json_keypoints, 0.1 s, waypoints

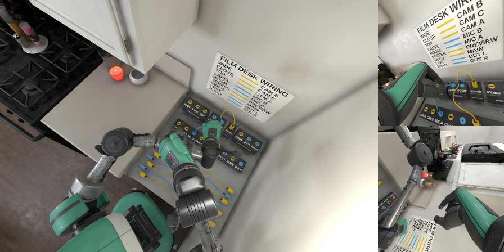R 475 119 509, 70 24 -67, -32 95 1, 10, tips 15 29 125, 15 65 125, 6 44 74, -10 40 66, -21 39 60. L 701 123 217, 43 11 -90, -61 -70 -37, 0, tips 15 -40 125, 17 -54 126, 7 -45 62, -10 -43 56, -22 -41 51. Base. Camera 355 17 1028, 29 22 -93, 77 -63 8
{"right": {"points": [390.4, 89.1, 589.0, 479.4, 104.4, 508.6, 469.8, 132.6, 508.8], "thumb": [14.7, 29.4, 124.7], "index": [15.2, 64.6, 125.4], "middle": [6.3, 44.0, 74.2], "ring": [-9.7, 40.2, 65.8], "little": [-21.3, 39.4, 59.7]}, "left": {"points": [649.0, 110.3, 325.0, 694.4, 116.2, 213.6, 706.6, 130.2, 221.1], "thumb": [15.1, -39.5, 125.2], "index": [16.5, -53.6, 126.2], "middle": [6.6, -44.9, 62.5], "ring": [-10.0, -42.8, 56.0], "little": [-21.7, -41.5, 51.1]}, "base": [0.0, 0.0, 0.000]}

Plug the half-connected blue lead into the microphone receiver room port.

{"right": {"points": [389.7, 90.1, 588.2, 479.2, 104.2, 508.0, 469.4, 132.9, 507.9], "index": [14.3, 64.2, 125.3], "middle": [6.3, 43.6, 73.4], "ring": [-9.8, 40.5, 65.6], "little": [-21.1, 39.5, 59.7]}, "left": {"points": [623.2, 90.6, 317.3, 668.2, 96.6, 205.7, 680.3, 110.7, 213.2], "thumb": [16.6, -60.1, 116.6], "index": [20.3, -31.5, 116.6], "middle": [6.6, -44.9, 63.4], "ring": [-10.1, -43.1, 55.7], "little": [-20.9, -40.6, 52.0]}, "base": [0.2, -0.4, 0.000]}
